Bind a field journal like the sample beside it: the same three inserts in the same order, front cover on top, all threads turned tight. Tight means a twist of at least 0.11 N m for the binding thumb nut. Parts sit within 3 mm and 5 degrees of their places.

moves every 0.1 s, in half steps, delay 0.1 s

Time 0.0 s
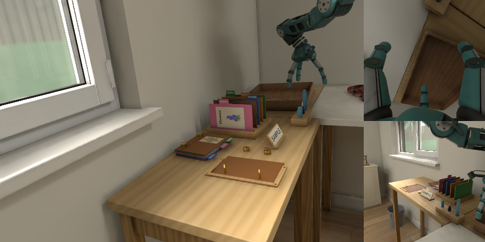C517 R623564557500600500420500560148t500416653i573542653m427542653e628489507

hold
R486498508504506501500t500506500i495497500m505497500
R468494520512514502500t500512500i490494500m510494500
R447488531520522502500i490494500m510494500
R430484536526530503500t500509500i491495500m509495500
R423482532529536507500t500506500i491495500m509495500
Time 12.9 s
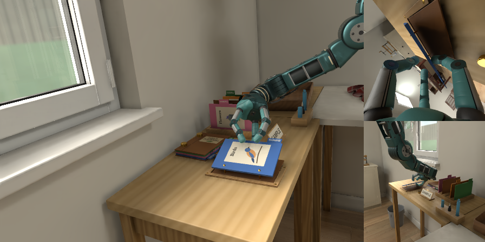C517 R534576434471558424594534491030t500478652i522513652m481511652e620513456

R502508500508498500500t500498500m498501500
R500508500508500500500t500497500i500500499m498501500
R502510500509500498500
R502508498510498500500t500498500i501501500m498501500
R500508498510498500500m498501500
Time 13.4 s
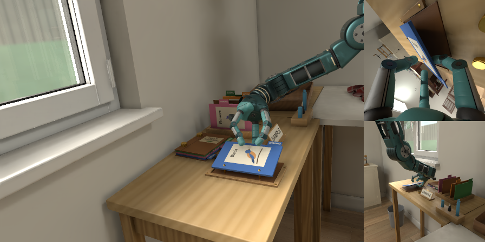C517 R535578434473564428594534494035t500474653i523513652m478513652e621514455

R500510498508500500500t500498500i502501500m497502500
R500510500508500500500t500498500m498501500
R500510498508498500500t500497500i502501500m498501500
R500510498508498500500
R500510498508500500500i501501500m498501500
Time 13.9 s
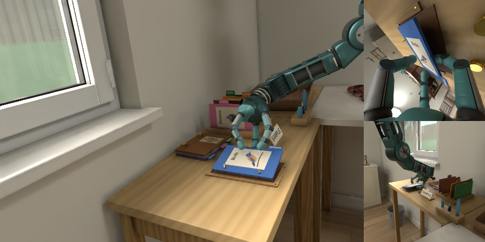C517 R535581434474570434594534499041t500472653i526515652m475514652e621514454

R498510498508500500500t500499500
R499512496509498498500
R501512496509498498500
R500508498508500500500i499499500
R500506498
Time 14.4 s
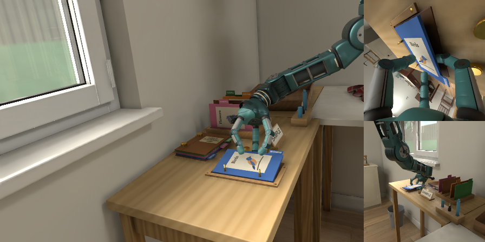C517 R535584433476575439595533502045t500470653i528516652m474515652e621514453

R500502498i498499500
hold
Ri498499500
R500500502
R506500511
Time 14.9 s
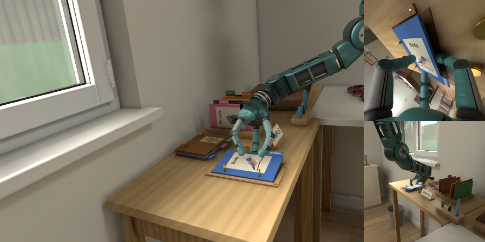C517 R535585433475576441594533503044t500470653i527515653m474515652e621514452

R510498520500498500500
R512492523
R509478518t500503500m502499500
R504456509500500498500t500509500m507496500
R500436508502498498500t500512500m510494500
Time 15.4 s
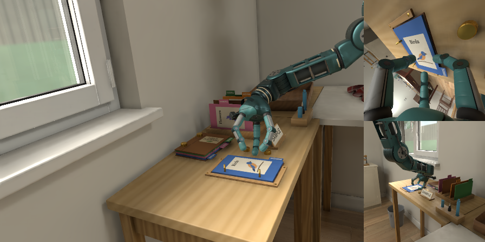C517 R537582437476576440594533503042t500471653i526515653m474515652e624515453

R498426530516488503500t500503500i498499500m503498500
R495426558531478508500t500506497i487493496m508495496
R493438582543470510500t500503500i498499500m502499500
R493452594547466509500i496497500m503498500
R492458598551466510500i499499502
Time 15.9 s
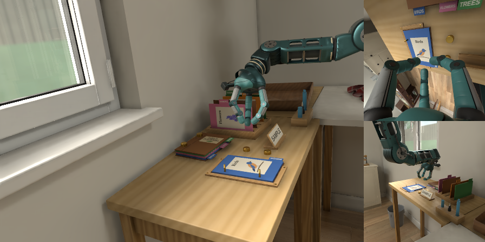C517 R536565451480588457590534528023t500482652i520511651m483510651e625515454

R492458598551464510500m502499501
R494458597551464510500i496498500
R494458597551464510500t500505498i494496497m505497498
R494460597551464512500t500501500i497498500m501500500
R495462595551466512500t500499500
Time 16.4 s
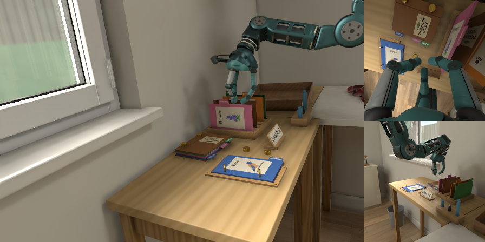C517 R535554479479598496571519568015t500485652i515509651m487508652e617511461

R496480579543472508500
R497502558531478506500
R498522532518488503500
R500530510
R500522500
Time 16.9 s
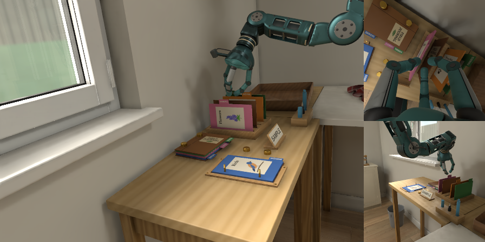C517 R534553495471594519556500583018t500482652i515509653m486508652e615510465

R500508498500500500500
hold
hold
R500518500
R500538500
R500544498
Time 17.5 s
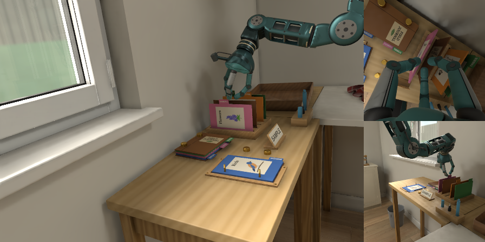C517 R534556495471594519556500583018t500482652i515509653m486508652e616510465

R500538498
R500530500
R502524500
R502514500
hold
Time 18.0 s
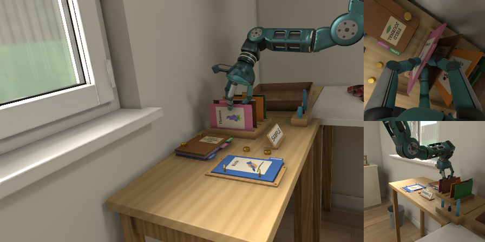C517 R534565495471594519556500583018t500482652i515509653m486508652e617510464

hold
Rt500503500i497498500m502499500
Rt500505500i495497500m504497500
Rt500505500
Rt500505500i495497500m505497500
Rt500500499i494497500m505497500
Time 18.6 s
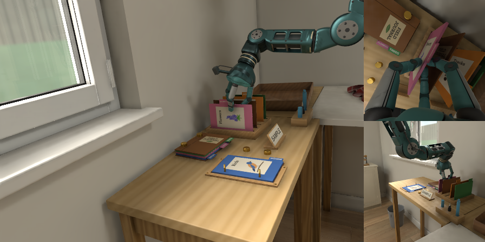C517 R534566495471594519556500583010t500486653i512507653m488507653e617510464

Rt500500499i494497499m500500499
Rt500502499i497498498m502499499
Rt500513495i489494492m511493493
Rt500521490i480488485m522487485
Rt500526485i473484478m527484478
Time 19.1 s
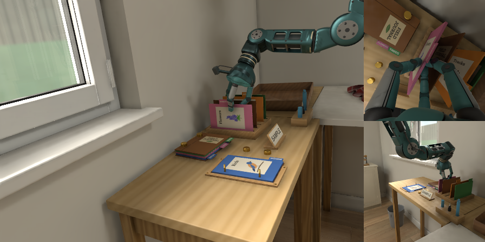C517 R534566495471594519556500583005t500486653i508504653m492505652e617510464

Ri474485479m525485480
Ri475485480
Rt500524485i476485480
Ri476485480m523485480
Ri476485480m523485480
R500496500i476485480m523485480
R500478502i477484480m523485480
R500456502500500498500i477484480m523485480
R498442502i477484481m523485481
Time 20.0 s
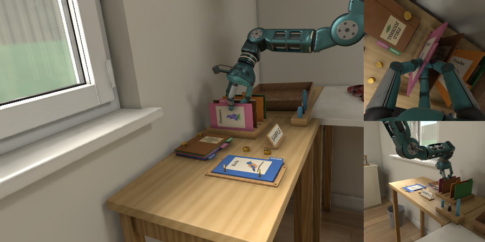C517 R534565495471594519556500583001t500488652i506503651m494503651e617510464

R498436500i477484481m523484481
R500430498i477484481m523484481
R500424500i477484481m522484481
R500412498i478484481m522484481
R500406492498500502500i478483481m522484481
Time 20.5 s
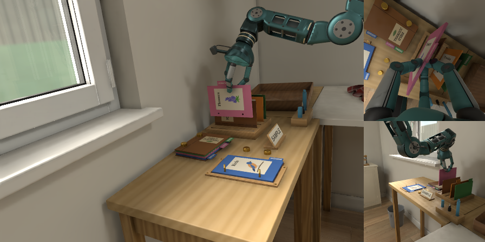C517 R534547495472594519556500583001t500487652i506503651m494503651e614509465

R502430468486500510500i478483481m522483481
R504466444475500516500i478483481m522483481
R509504428470500519500t500525485i478483481m522483481
R508526424470498521500i478483481m522483481
R506536424468498520500i479483481m522483481
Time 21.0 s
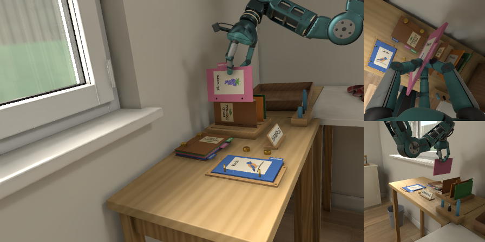C517 R534533484463593505555517582001t500487652i506503651m494503651e617510464

R506538424468498520500i479483482m522483481
R506538424468500520500i479482482m521482481
R506538424468500520500i479482482m521482481
R508536424468498520500i479482482m521482481
R508536424469498523500t500525484i479482482m521482481
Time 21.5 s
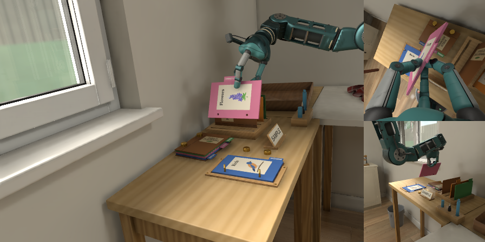C517 R535543463446582479548550572001t500487652i506503652m494503651e631516455

R506536424469498523500i479482482m521482481
R506538424468498520500i480482482m521482481
R506536426468498520500i480482482m521482481
R505538428470500519500i480482482m521482481
R504540444477500516500i480482482m521482481
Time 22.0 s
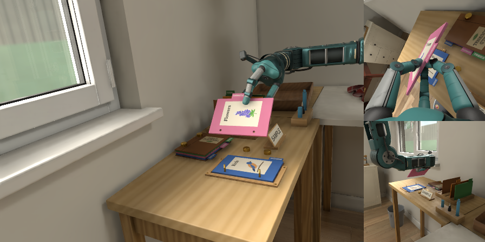C517 R537552442433561457534576555001t500488652i506503652m494503651e640518449

R505544462484500511500i480482482m520482481
R501540482491500506500i481482483m520482482
R501536494i481482483m520482482
R500522500i481482483m520482482
Ri481482483m520482482
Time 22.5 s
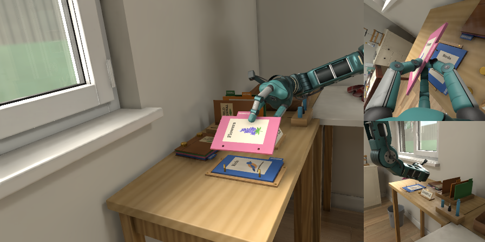C517 R537563433428549450528586544001t500488652i506503652m494503651e638518449

Ri481482483m520482482
Ri481482484m520482482
R500502498t500526484i482482484m520481482
R500516500i482482484m520481482
R502528502497500504500i482482484m519481482
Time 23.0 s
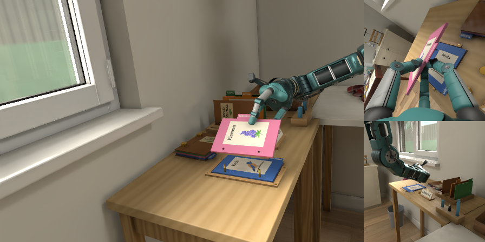C517 R537564433428549450528585544001t500488652i506503652m494503651e637518449

R501534504i482482484m519481482
R502536502499498504500i482482484m519481482
R500528500t500526483i482482484m519481482
R500520500i482482484m519481482
R500516498i483482484m519481482
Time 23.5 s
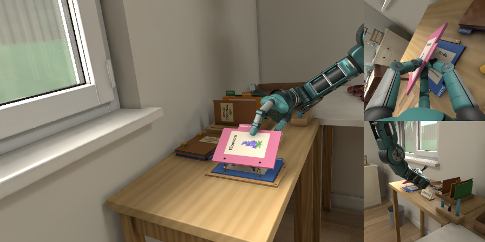C517 R538572433427546449525587543001t500488652i506503652m494503651e629516452

R498514498i483482484m519481482
R498514498i483481484m519481482
R498514498t500520488i487486489m515485487
Rt500507497i495495497m505495497
Rt500499500i501500500m499500500
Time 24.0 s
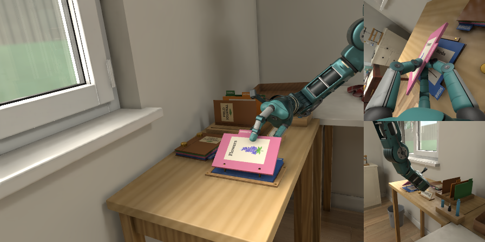C517 R537576433427546449525587543001t500488652i506504652m494503651e624515454

R500502500500500500500t500499500
Rt500499499i501501499m499501499
Rt500499499i502501499m498501499
Rt500496499i506504500m494504500
Rt500495500i509505501m492505501
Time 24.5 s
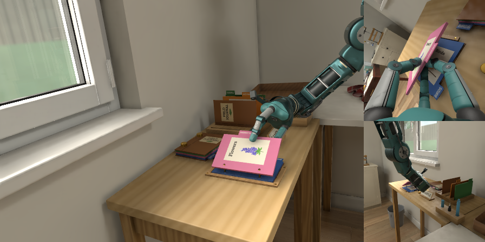C517 R537577433427546449525587543006t500484652i508505651m492505651e623514455

Rt500496500
Rt500501500i504502500m497502501
Rt500499500i504502500m497502501
R500500502501500496500i503502500
R502502502501500492500i504502500m497502500
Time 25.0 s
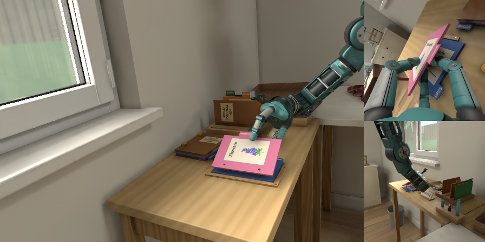C517 R537577432427546449525587543020t500481652i516509652m484509652e623514455

R502504502503498493500i501501500m498501500
R501504504503498493500t500498500i501501500m498501500
R501506504503498493500
R501506504502498490500t500498500i501501500m498501500
R499506504502498490500
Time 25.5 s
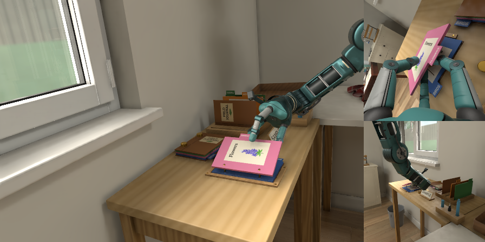C517 R538578433431552449530584546027t500478652i520511652m481511652e625515454

R500504502503498493500t500498500i502501500m498501500
R502504502503498493500
R502506502503498493500t500498500i503502501m498501500
R499506504503498493500
R499506504503498493500t500498500i503501500m498501500
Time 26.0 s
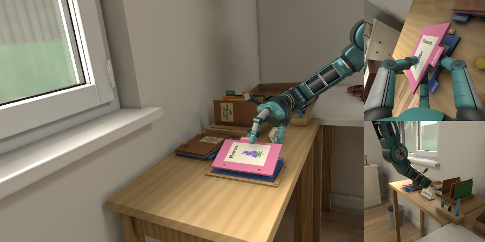C517 R538580434437559449536580548032t500475652i522513652m479512652e626515454

R500506502502498490500i502501500
R500506502502498490500t500498500i502501500m498501500
R500504502503498493500
R500506502503498493500t500498500m498501500
R500508502504498491500
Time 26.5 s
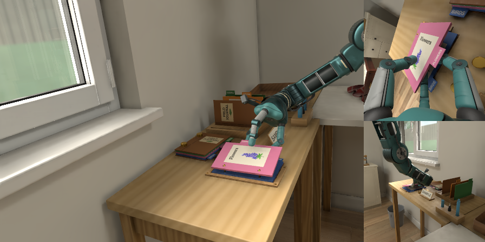C517 R538581435443565450541576551038t500473652i525514653m477513652e626515454

R500508502504498491500t500498500m498501500
R500506500501498492500
R500506500501498492500t500498500i501501499m498501500
R500508500504498491500
R500508502503498493500i501501500
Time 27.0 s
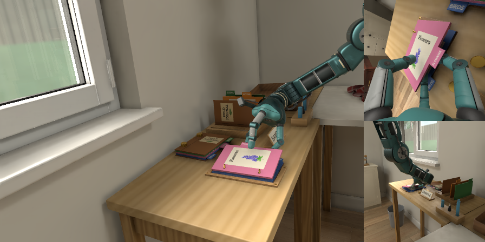C517 R538583435449570450546571554042t500471652i525515653m475515652e624515454

R498506502503498493500
R498506502501498492500
R500508500501498492500
R500508500503498493500
hold
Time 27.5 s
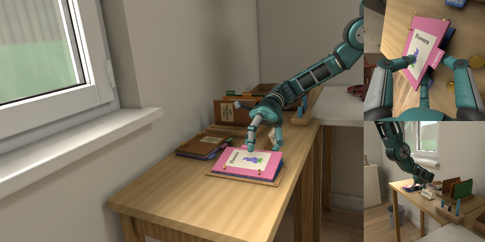C517 R538586435455575451550566556044t500470652i526515653m473515652e622514455

R500500500500500498500m501500500
hold
hold
R506500511
R514502521
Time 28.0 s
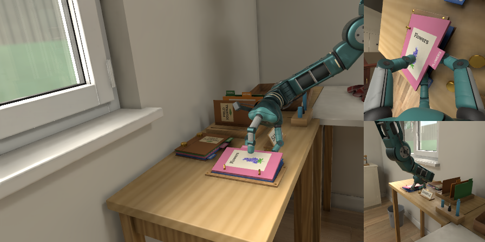C517 R538586435457576452551564557044t500470652i526515653m474515652e621514455

R518500526
R518496524t500502500i497498500m502499500
R511478516t500508500i492496500m507496500
R506456509502500500500t500512500i489494500m510494500
R503430515504500501500t500506500i495497499m505497500
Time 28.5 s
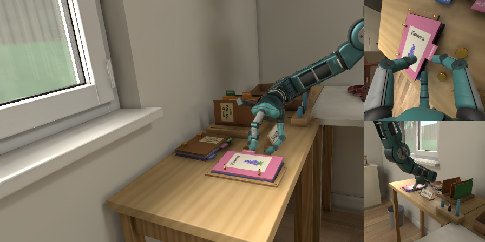C517 R542583441457576452551564557035t500474652i523513653m477513653e625515456

R505416527508500500500t500506498i490495496m509495497
R507420558516502499500t500514494i481489490m518490491
R510432589527502499500t500501500i499500500m501499500
R511442606531502500500t500505498i495497498m506497497
R512448612533502500500t500495503i508505505m493504504
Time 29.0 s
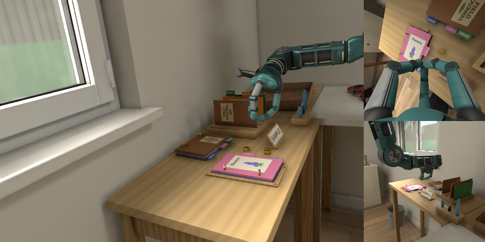C517 R544564456457583465552555566007t500486650i509505649m490506649e634517453

R514454612533502498500t500501500i499499500m502499500
R514456612533502498500t500506498i492495496m508495496
R513462614533502498500t500498502i503502502m497502502
R513468616535502498500
R513472618535502498500
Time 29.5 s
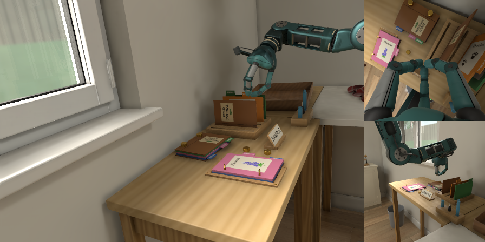C517 R548553487457590492554533578006t500487651i509505650m491505650e631515460

R513478618535502498500
R515484617535502498500
R515490615535502498500
R512504598531502500500
R509520573522502500500
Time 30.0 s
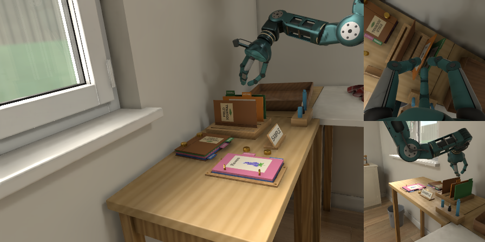C517 R552548519458588521556507583017t500483653i515508652m485508652e627512471

R505532540513500498500
R501534514
R500522502
hold
R500500498
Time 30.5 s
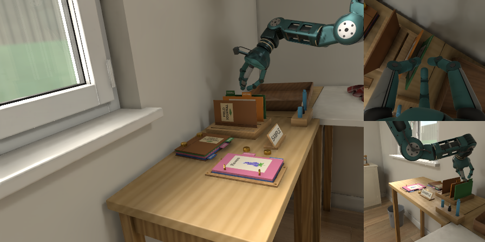C517 R553555527459587528556500583017t500483653i515508652m485509652e626511474

hold
R500502498
R498518500500502502500
R498536500
R500542498
R500538498
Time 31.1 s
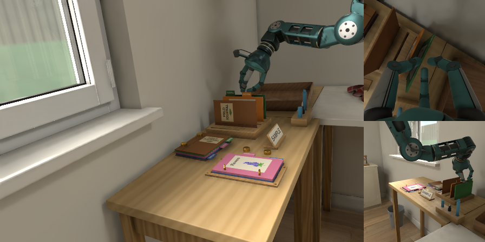C517 R553559527458587528556500583017t500483653i515508652m485509652e627511473

R500532500
R500526500
R500514500
hold
hold
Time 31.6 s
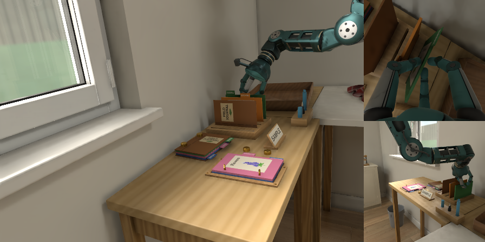C517 R553566527458586528556501583017t500483653i515508652m485509652e627511473

Rt500503500i498499500m502499500
Rt500506500i496498500m504498500
Ri496497500
Rt500506500i495497500m504498500
Rt500500499i500500499m504497500
Rt500500499i500500499m505497500
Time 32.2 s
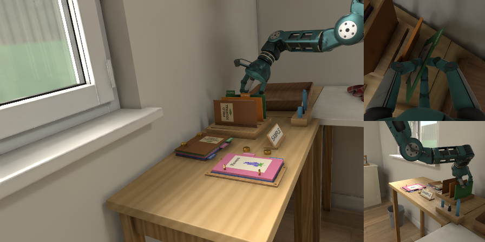C517 R553566527458586528556501583010t500488653i512507653m488507653e627511473

Rm506497499
Rm506496499
Rt500507497i494496497m507496496
Rt500516492i483490490m517490488
Rt500524486i475485481m526485478
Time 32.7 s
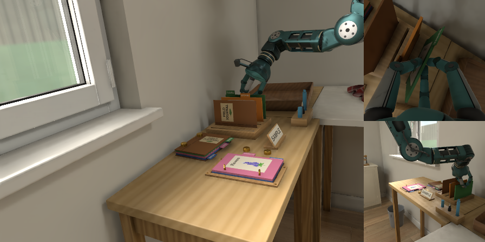C517 R553566527458587528556501583007t500486653i511506652m492505654e627511473

Rt500525484i477487482m526485477
Ri479488484m525485479
Rt500524485m524485480
Ri480488485m524485481
Ri480487485m524485481
Ri480487485m523485481
R500496500i480487485m523484480
R500478500i481487485m523484480
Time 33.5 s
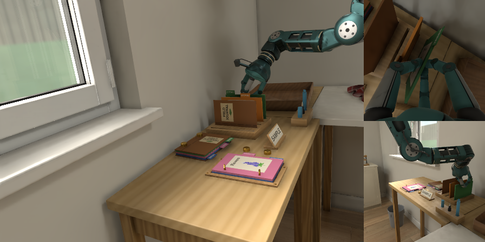C517 R553566527458587528556501583001t500487652i506504650m494503651e626511473

R500458500502500498500i481487485m523484480
R500444500t500519489i487490491m517487487
R500438500i488490491m516487487
R500432500t500522487i485488488m519485484
R500426500t500523486i479488483m525486479
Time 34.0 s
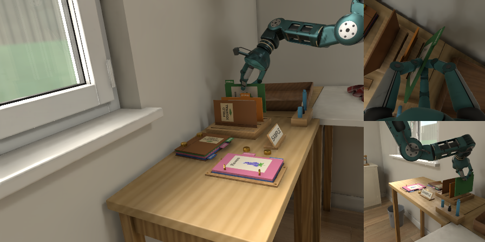C517 R553553527459586529556499583001t500487652i506504650m494503651e626511473

R500412500t500524485i478487482m526485478
R498400498
R497400485495500503500
R494414468491498506500
R489458439482498511500
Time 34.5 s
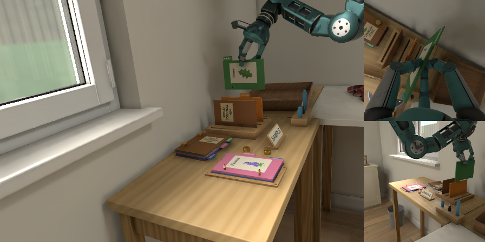C517 R552529525457586527556502583001t500487652i506503650m494503651e623509476

R486504414475498514500
R484530401472500517500
R484536401474500518500
R484538401474498518500
R483538403472498519500
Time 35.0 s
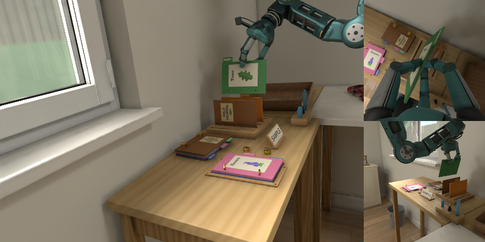C517 R548532501446584508553527580001t500487652i506503650m494503651e628513467

R483538403472498519500
R483538403472498517500
R483538403472500517500
R483538403474500518500
R483538403474498518500
